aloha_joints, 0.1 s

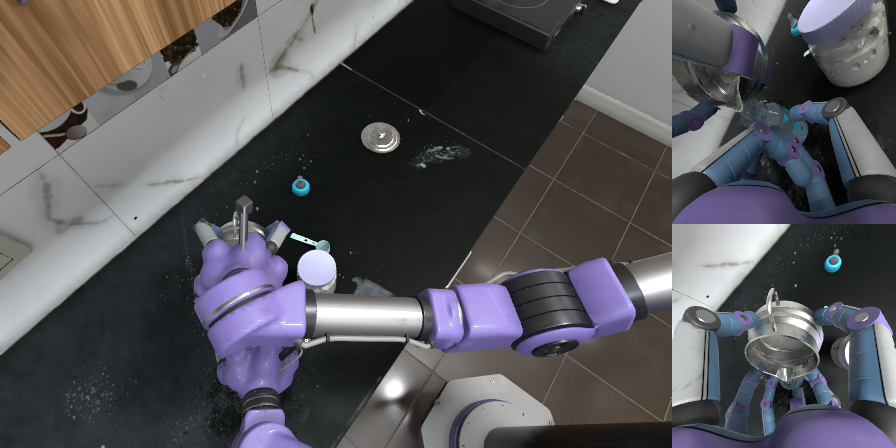R joints 56 -15 50 -7 -114 -102, 813 -233 1013, 27 -55 -79, -72 43 -55, 97, tips 0 -61 178, 66 1 179, 1 56 179, -58 0 179. L joints 50 -16 29 76 -66 21, 790 -172 908, 30 -87 -39, -95 -32 -1, 48, tips 0 25 176, -27 0 110, 3 -43 186, 15 0 140. Camera 636 23 1671, 3 -47 -88, -99 -12 4
[0.872, -0.272, 0.510, 1.333, -1.151, 0.374, 0.25, 0.000, 0.025, 0.176, -0.027, 0.000, 0.110, 0.003, -0.043, 0.186, 0.015, 0.000, 0.140, 0.974, -0.266, 0.872, -0.125, -1.995, -1.784, 0.50, 0.000, -0.061, 0.178, 0.066, 0.001, 0.179, 0.001, 0.056, 0.179, -0.058, 0.000, 0.179]

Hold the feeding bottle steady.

[0.872, -0.272, 0.509, 1.333, -1.152, 0.376, 0.17, 0.000, 0.020, 0.174, -0.026, 0.000, 0.114, 0.000, -0.036, 0.184, 0.021, 0.000, 0.130, 0.986, -0.216, 0.896, 0.066, -2.043, -1.772, 0.42, 0.000, -0.040, 0.173, 0.033, 0.000, 0.171, 0.000, 0.023, 0.169, -0.025, 0.000, 0.169]
